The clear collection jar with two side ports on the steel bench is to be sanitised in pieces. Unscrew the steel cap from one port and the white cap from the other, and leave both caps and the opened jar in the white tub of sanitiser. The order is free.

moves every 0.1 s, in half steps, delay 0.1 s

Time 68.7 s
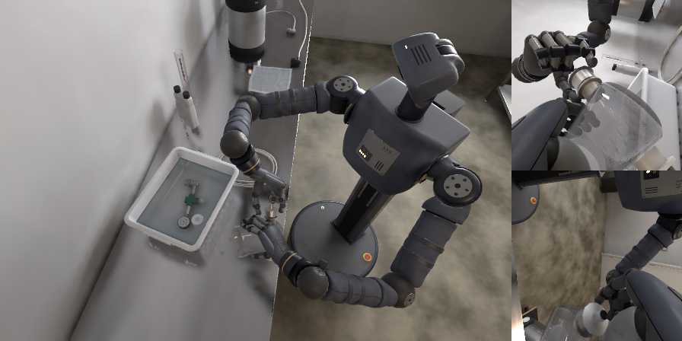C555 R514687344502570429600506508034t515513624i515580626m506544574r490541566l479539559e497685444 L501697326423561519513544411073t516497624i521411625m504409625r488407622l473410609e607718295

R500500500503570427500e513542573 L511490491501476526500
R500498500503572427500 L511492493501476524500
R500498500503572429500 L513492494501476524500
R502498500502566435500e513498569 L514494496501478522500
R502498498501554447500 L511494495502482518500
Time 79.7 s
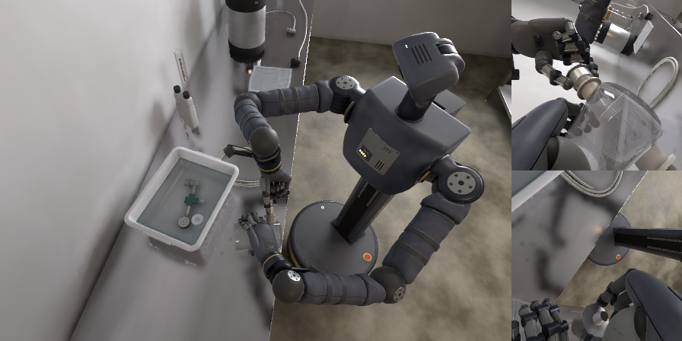C555 R514685346502569427533568565016t516525624i515567625m507545562r490543556l478542551e497670431 L500701331450579536501542409073t517498624i521411625m504409625r488408622l473411609e592703296

hold
hold
hold
R500486516e499476520
R500470534500504498500t500517495e495462541
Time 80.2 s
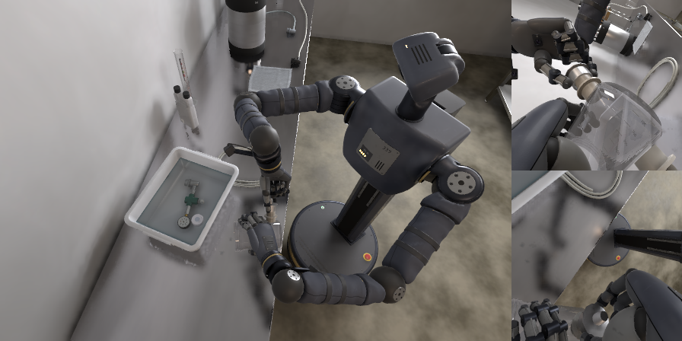C555 R514685347502569427533568565016t516525624i515567625m507545562r490543556l478542551e497668433 L500701330450579536501542409073t516498624i521411625m504409625r488408622l473411609e592703296

R496460551499520494500e496466549
R487462558499538490500
R474480550500554486500
R466500537500560482500
R476506519500540488500 Le510484483
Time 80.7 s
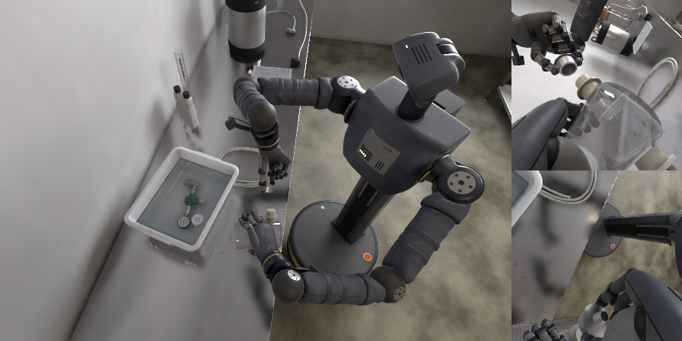C555 R509677360484569429558565550016t515525623i515567625m507545562r490543556l478542551e496664447 L500700331450579536500542409073t516498624i521411625m504409625r488408622l473411609e592703296

Le516466468
Le518458465
Le516458470
R500500500 Le517456472
Le513456476
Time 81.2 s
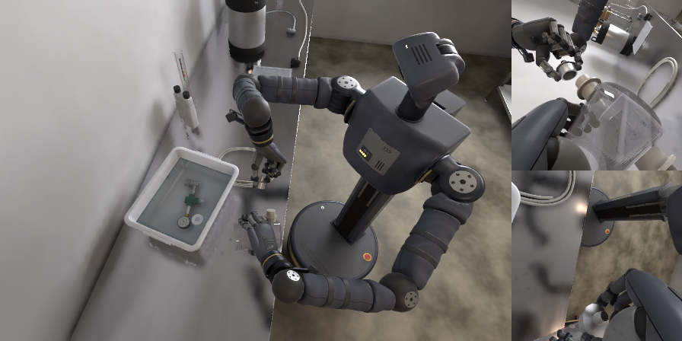C555 R507678361478570431565562543016t515525623i515567625m507545562r490543556l478542551e496664449 L500701330450579536500542409073t516498624i521411625m504409625r488408622l473411609e596692288

Le512458480
Le510456483
Le508452485
R498500502500510498500 L500502498502494500500e510466487
R483510508499536490500 L497510494508480497500
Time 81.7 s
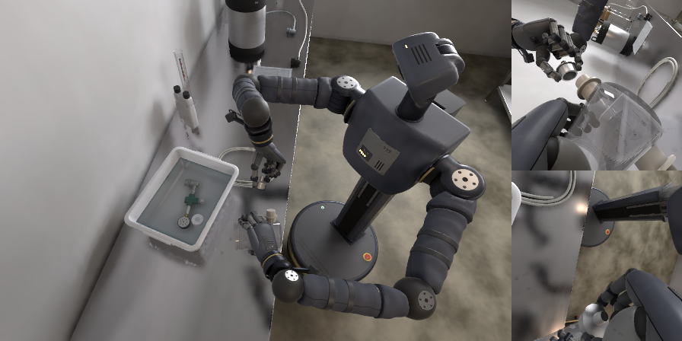C555 R507678361478570432566562542016t515525623i515567625m507545562r490543556l478542551e496664449 L500701330450579536501542409073t516498624i521411625m504409625r488408622l473411609e599681283

R468518514500558482500 L497520492513464494500t497465497i500518499l499501500
R464520515499566476500e503508538 L495526489523446493500
R465520513499566476500e502512532 L495530489531434492500
R471518510499562478500e501518520 L496528488533432494500
R473518508499558480500 L497524490532434498500
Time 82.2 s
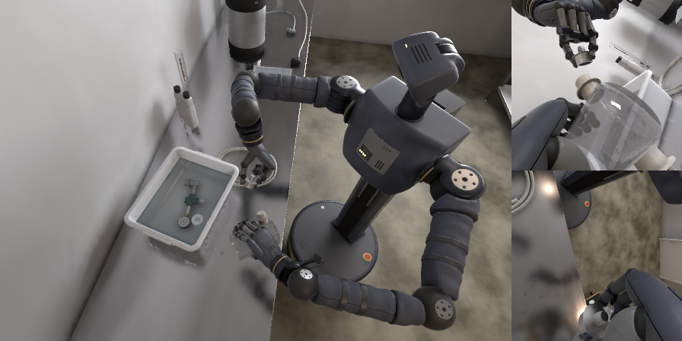C555 R497683365458576449588547498016t515525623i515567625m507545562r490543556l478542551e496668457 L498707327441576526542557429073t516498624i521412625m504410625r488408622l472411609e613684277

R472518506497554480500 L496520497534438500500
R472514506497552480500 L496514497537442503500e491416493
R473516508497552480500 L495516493537442503500e478438503
R471518508497556476500 L495524489541436503500
R467520506496562472500e505506522 L494524487545430506500
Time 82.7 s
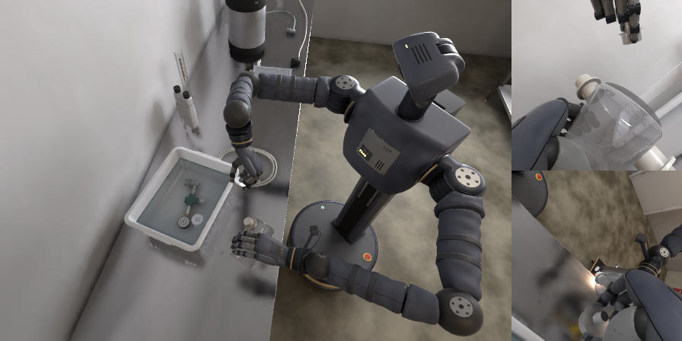C555 R490688368453584472583530452016t515524623i515567625m507545562r490543556l478542551e497671461 L496712325429569514567572486073t515498624i521412625m504410625r488408622l472411609e610671276

R463522507494566472500e505504524 L495528489550428510500e461570523
R461524509494566472500e505504524 L495526493552430513500
R461526509492564471500 L495530495554432515500
R459524509490564471500 L491526495557434519500t499465497l501500500e457606556
R457528512490564469500 L491526495558436525500e473634574
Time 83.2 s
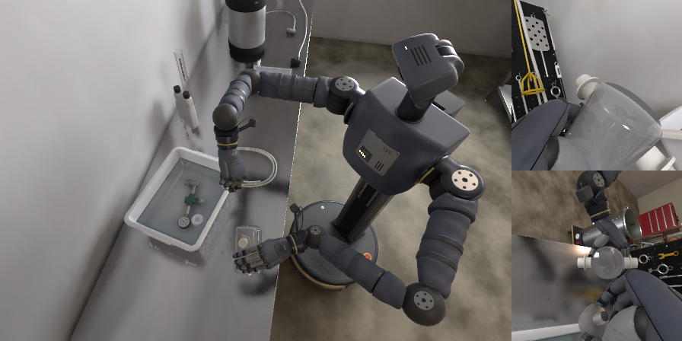C555 R479695370468594492544507411017t515524623i515567625m507545562r490543556l478542551e499674467 L495720322419558495544566561073t515498624i521412625m504410625r488408622l472411609e600694286

R455532514488564469500 L493528495560438527500e488650592
R455538514488564469500 L495534493562442528500e494646612
R452542516486562472500 L497538490560444531500t501465497r499504500l500502501e493616616
R450546517487552475500 L497542490554450531500
R452548516490538483500 L497544494544462527500
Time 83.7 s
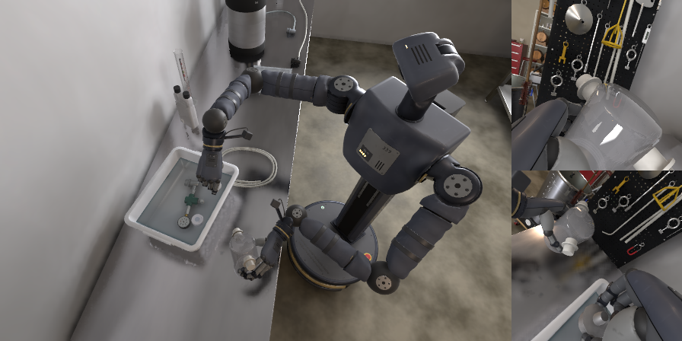C555 R467706374492599493486492401017t515524623i515567625m507545562r490543556l478542551e501678474 L493728319413544478487522597073t514498624i521411625m504409625r487408622l473410609e597725312

R459542513495520491500 L500548498524478515500
R471530508 L502546498509492505500t502465497l500503501
R486514502 L502528498
R498504500
R502500502500500502500
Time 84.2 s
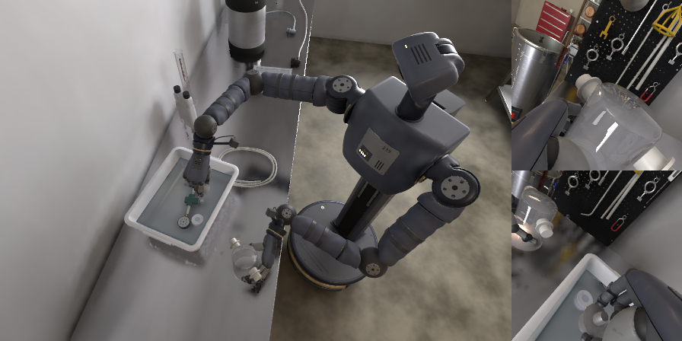C555 R459714377498599490473490404017t515524623i515567625m507545562r490543556l478542551e502681474 L493738318412539473472505596073t515498624i521411625m504409625r487408622l472411609e597730319

R502498502
hold
R502506500 L500500500
R502532500 L500506500
R500560500 L500512500
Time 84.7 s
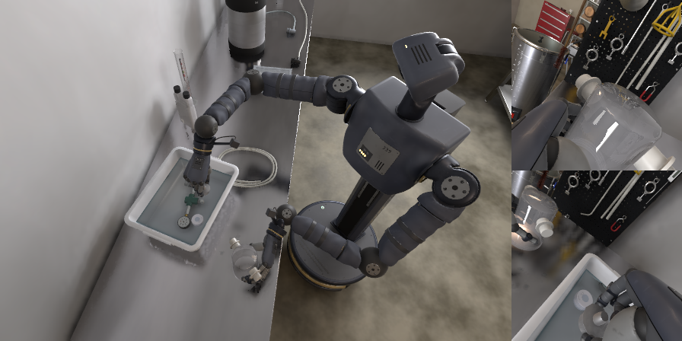C555 R459716377497599490473489404017t515524623i515567625m507545562r490543556l478542551e502682475 L493738319412539473472505596073t515498624i521411625m504409625r487408622l472411609e597730319

R498582500 L500518500500500502500e502500498
R500594500 L500522500
R500596500 L500522500t502465497r500504500l500501500
R500590500 L500522502502502500500
R500576500t502518496 L500518500
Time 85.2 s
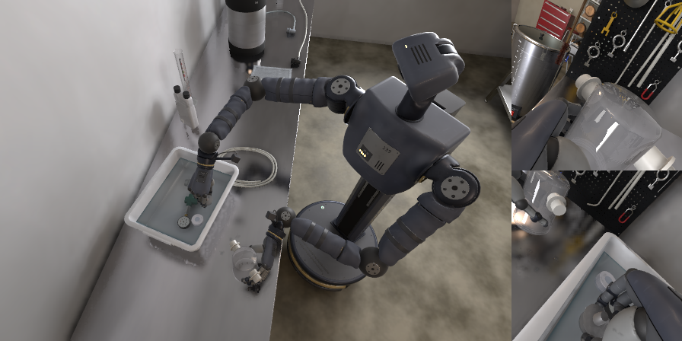C555 R459739377497599490473490404017t515524623i515567625m507545562r490543556l478542551e504691474 L492744319412539473472504596073t516498624i521411625m504409625r487408622l473411609e598731320

R500560500 L502514498
R502542500 L502508500
R502528502 L500506502
R500514502
L502502500
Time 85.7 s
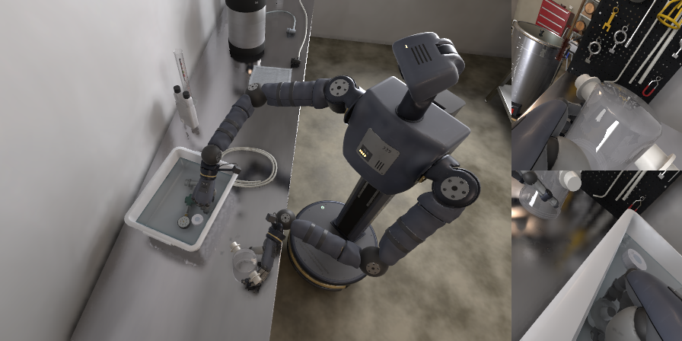C555 R459752377497599490473489404017t515524624i515567625m507545562r490543556l478542551e505695473 L492747319412539474473504596073t518498624i521411625m504410625r487408622l473412609e598731320

Lt499465496l499500500
hold
hold
Lt498465497r501504500
hold
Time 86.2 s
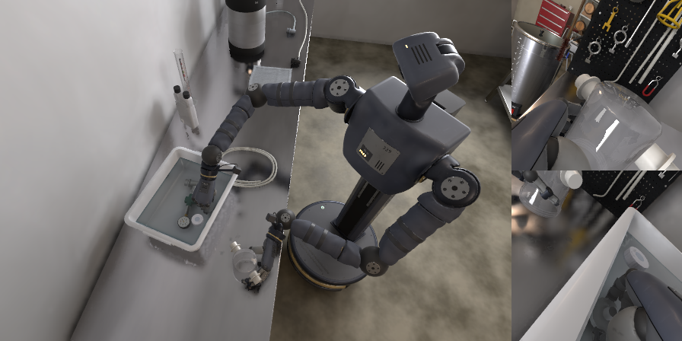C555 R459753377497599490473489404017t515524624i515567625m507545562r490543556l478542551e505695473 L493747319412539474473504596072t518497624i521411625m504409625r487408622l473411609e598731320

hold
hold
hold
hold
L500500500500500500500t497465496l500501500
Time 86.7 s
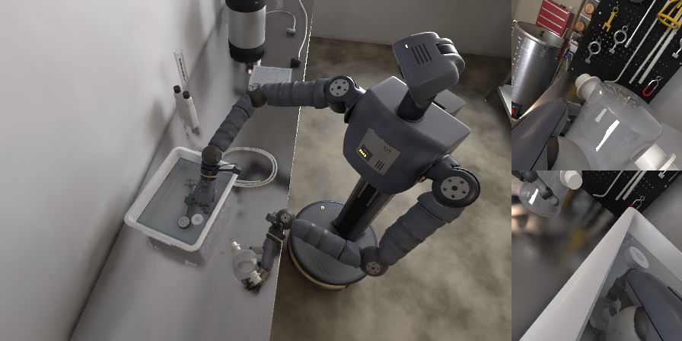C555 R459752377497599490473489404017t515524624i515567625m507545562r490543556l478542551e505695473 L493747319412539474473504596073t517498624i521411625m504409625r488408621l473411609e598731320

hold
hold
hold
hold
Rt501516496i503482495m500500501l500500501 Lt498481500i500510500m500505500r500502500
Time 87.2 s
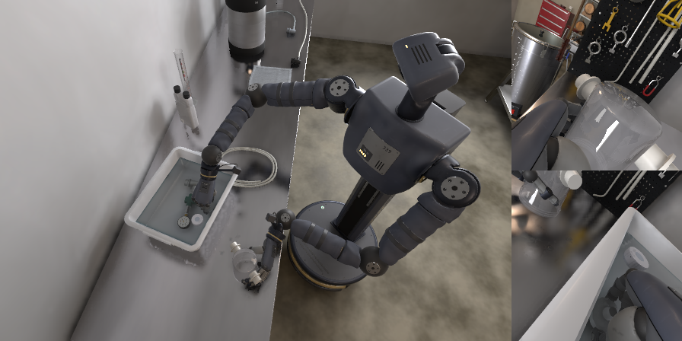C555 R459752377497599490473489404017t515524624i515567625m507545562r490543556l478542551e505695473 L493747319412539474473504596072t517498624i521411625m504409625r488408621l473411609e598731320

Rt500506499i501494499m500499505r500500503l501499503 L500500500500500502500t500498500i500501500m500501500r500501500l500499500
Rt500493501i501509501m500498508r500498508l501498507 Lt500501500i500499500m500499500r500499500
Rt500487501i500515501m500499506r500498506l500498505 Lt500502500i500498500m500497500r500497500l500497499
Rt500486501i500516500l500499503 Lt499503500i500497500m500496500r500496500l500496499
Rt500489500i500511499m500500505r500500502l500500502 Lt499506500i500493500m500493500r500493500l499493497
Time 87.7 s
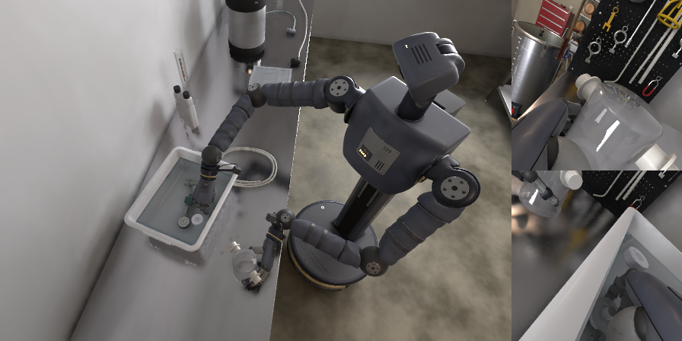C555 R459752377497599490473489404029t515516625i515577626m507544570r490541562l478540556e505695473 L493747319412539474473504596078t518501624i521408625m504407625r488406621l473410609e598731320

Rt500493499i500503499r500500502 Lt498512499i500485499m500487500r500491500l500491496
R500500500i500499500r500500502 Ll499489495
Rr500500502l500500502 Lt499506499i500493499r500494500
Rt499500500 Lr500496500l499495497
Rt500501500r500499501 Li500501500r500497500
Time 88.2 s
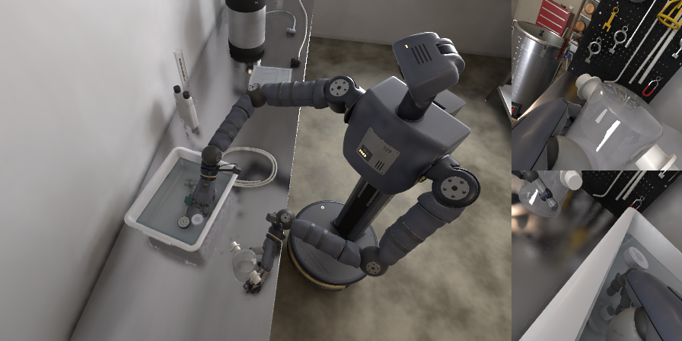C555 R459752377497599490473489404041t515507624i515583625m507543574r490541565l478540559e505695473 L493747319412539474473504596096t516513623i521393624m504394625r488395622l472397603e598731320

Rt500502500r500499501
Rt500503500
R500500500t500503501
R500488500t500503501 L502500500
R500466500
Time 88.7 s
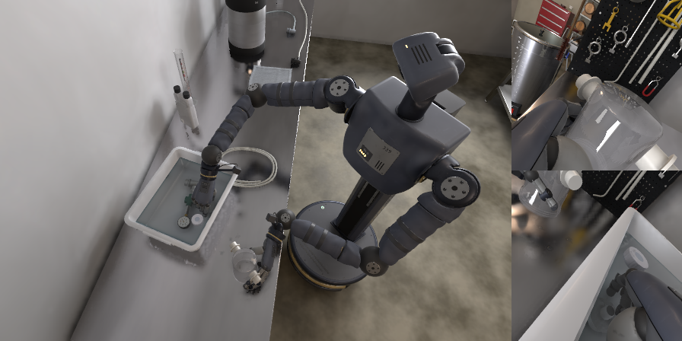C555 R459752377497599490473490404038t515510624i515582625m507543574r490540566l478540560e505695473 L493747319412539474473504596096t515513623i521394624m504394625r488393622l472398604e598732320

R500438500 L512496502
R502408498 L534486510
R502388498498504500500 L559474517
R502378498494514501500 L585460521e549514472
R498378488488532504500 L602450513e563520474
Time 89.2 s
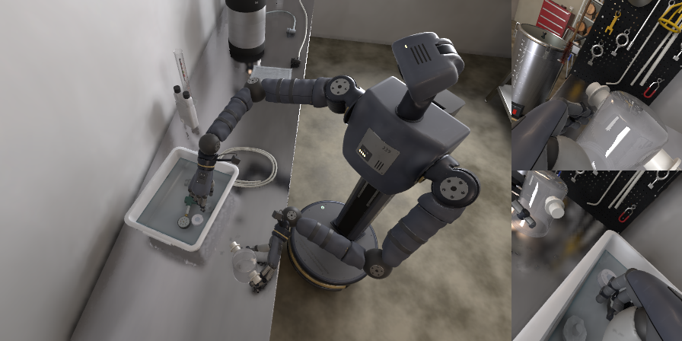C555 R459730377496599489470488405036t515511625i515582625m507543574r490540566l478540560e504686476 L502743321412539474473504596096t515513623i521394624m504394625r488393622l472398604e606734316

R494384469478550505500 L606438491502498500500e582534494
R493412444470562504500 L600430459504494498500e586540513
R494458418466570500500e486536441 L588428432505490493500e576536525
R509496412464572499500 L574430416505488493500e557530533
R546516434459570495500 L562432405505488493500e535526540
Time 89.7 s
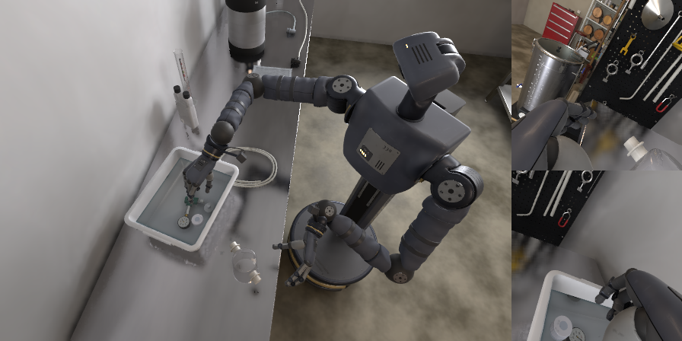C555 R457707362483594471428468439036t515511625i515582625m507543574r490540566l478540560e501689466 L529725312414543471469501595096t515513623i521394624m504394625r488393622l472398604e626743319

R578518462455568494500 L557436408503488494500e513520541
R597520486452566490500 L554442418503490496500e500506516
R604526491450566486500 L546450432503492496500e495496491
R600540481449564480500 L533460443502494498500e491496493
R596556463449558478500 L521474459e491500505
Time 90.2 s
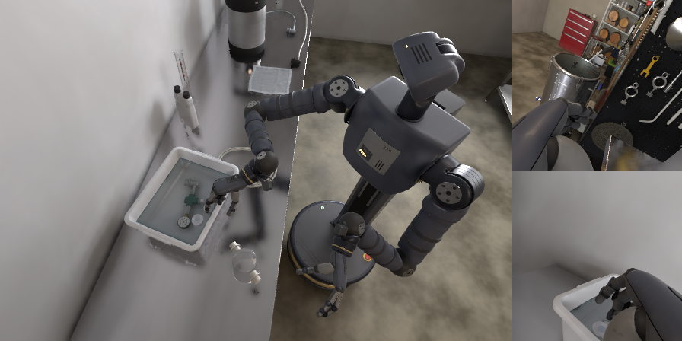C555 R479712353465578448407465510036t515511625i515582625m507543574r490540566l478540560e507711449 L543709290419549466461500592096t516513623i521394624m504394625r488393622l472398604e627745322

R588570446449554476500 L510490481500498500500e495502509
R579576439451546476500
R567570441461534481500
R554558447474522487500
R539546459
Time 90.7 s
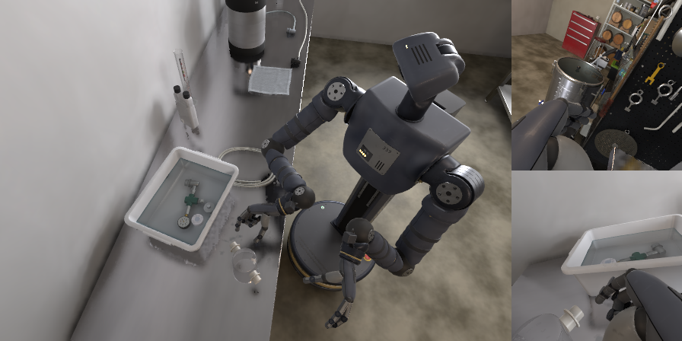C555 R500729338454560435417497556036t515511625i515582625m507543574r490540566l478540560e526731426 L545707286420549466460499592096t516513623i521394624m504394625r488393622l472398604e626745323

R527530472498502498500
R513514488
L500498502
hold
hold
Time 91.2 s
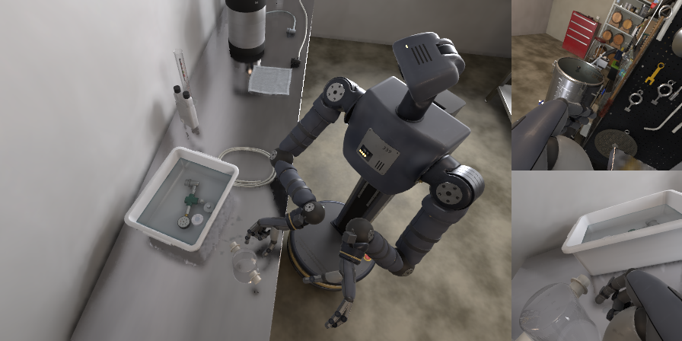C555 R504734333453559434419500558036t515511625i515582625m507543574r490540566l478540560e530733423 L545707286420549465460499592096t516513623i521394624m504394625r488393622l472398604e626745323

hold
hold
R498500500
L500500500
hold
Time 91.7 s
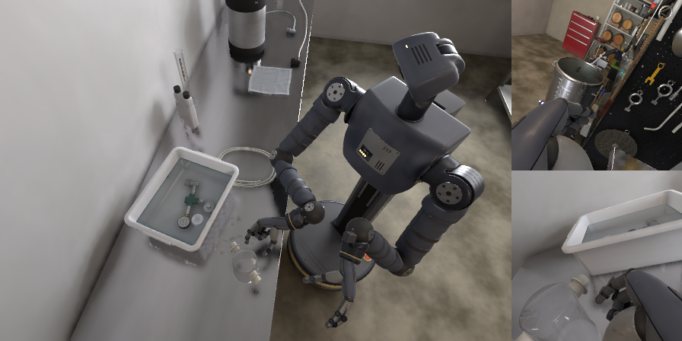C555 R504734333453559434419500558036t515511625i515582625m507543574r490540566l478540560e530733423 L545707286420549465460499592096t516513623i521394624m504394625r488393622l472398604e626745323

hold
Ri500501500
Rt500496501i501505501m499501508r500500503l501499500
Rt500488500i503513501m498510530r499500519l502496509
Rt500481499i505519499m497538547r497521547l500506534
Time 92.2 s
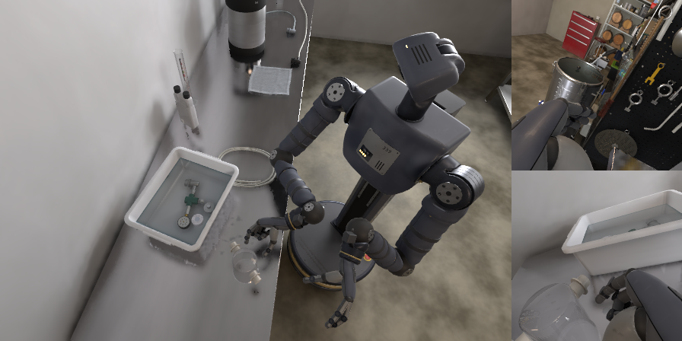C555 R504734333453559434419500558040t515509625i516586626m506543579r490540568l479539560e530733423 L545707286420549465460499592096t516513623i521394624m504394625r488393622l472398604e626745323

Rt500481498i505514499m498559541r495553552l495535548
Rt500487498i503510498m499553521r498565534l490563534
Ri501505499m500525504l492555511
Rm500510499r502518499l498530496
Rr501507499l501511495
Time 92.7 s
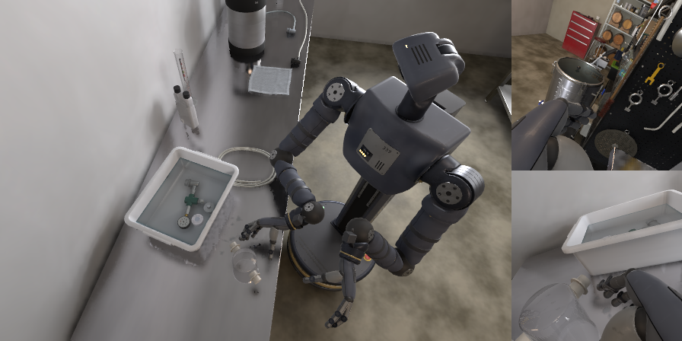C555 R504734333453559434419500558096t515488623i521605625m504602626r487602622l471596607e530733423 L545707286420549465460499592096t516513623i521394624m504394625r488393622l472398604e626745323

R495506493l501507496e496494497
R485520476l500506497e497494490
R475532463500498500500e502496484
R470536457e503496479
R468536458e505494477
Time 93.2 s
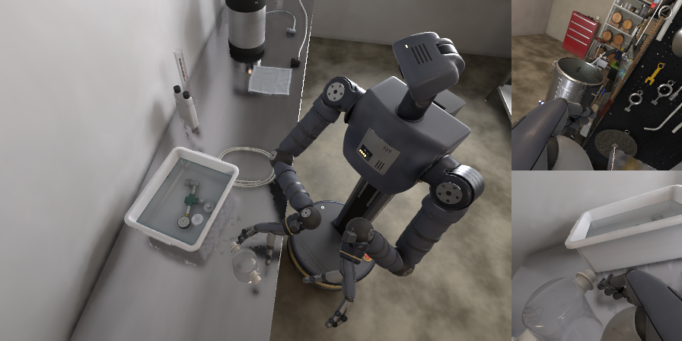C555 R500739327453559434418500558096t515488623i521606624m504606625r488607622l472603603e530731420 L545707286420549465460499592096t516513623i521394624m504394625r488393622l472398604e626745323

R473534463e505494477
R478528469
R483520476
R490514483
hold
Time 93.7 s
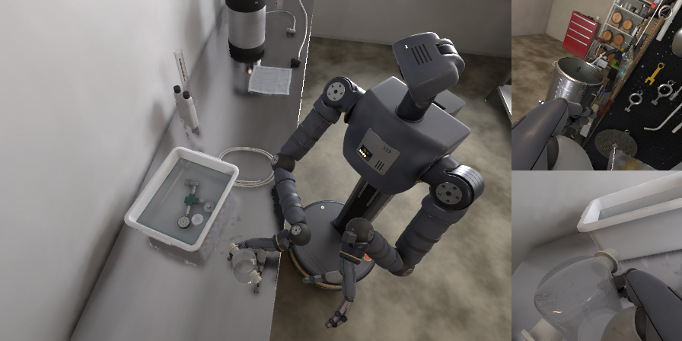C555 R493747319453559434418500558096t515488623i521606624m504606625r488607622l472604603e531730414 L545707286420549465460499592096t516513623i521394624m504394625r488393622l472398604e626745323

hold
hold
R500500500t500502500i500495501m500497500r500498500l500498501
Rt500504501i500492501m500495500r500495500l500496502
Rt500507501i500492501m500495500l500496502
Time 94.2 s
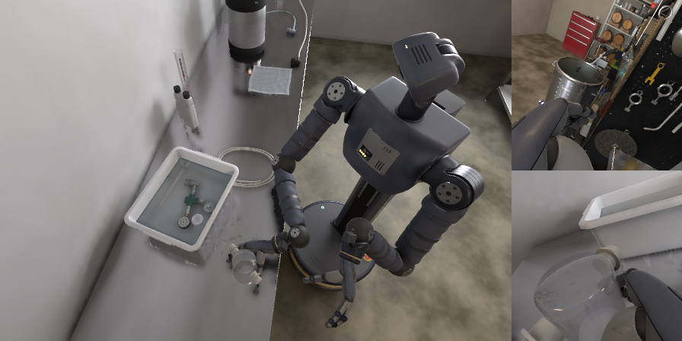C555 R493747318453559434418500558096t515489623i521603625m504604625r488605622l472602604e531730414 L545707286420549465460499592096t516513623i521394624m504394625r488393622l472398604e626745323

Rt500509501i500494500m500495500r500496500l500495502
Ri500495500m500495500r500496500l500495502
Rt500506500i500495500m500495500l500495502
Rt500505500i500495500m500495500r500496500l499494501
Rt500499500i501500500m500495500r500496500l499495501
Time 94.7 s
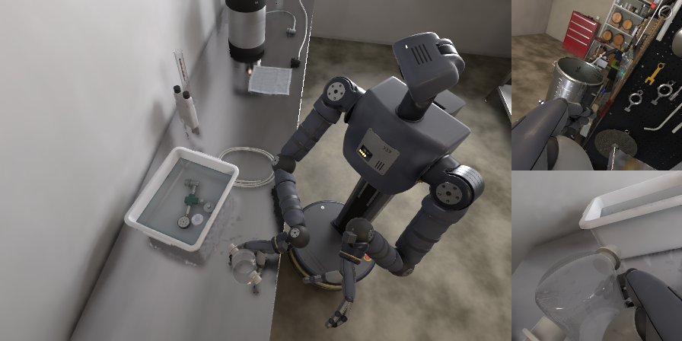C555 R493747318453559434418500558081t515499624i521593625m504596625r488599622l473590609e531730414 L545707286420549465460499592096t516513623i521394624m504394625r488393622l472398604e626745323

Rt500499500m500495500l499497500
Rm500495500r500496500l499505499
Rm500495500r500496500
Rt500512501i499494500m500498500r500492500
Rt501525501i499488501m500495500l500503499
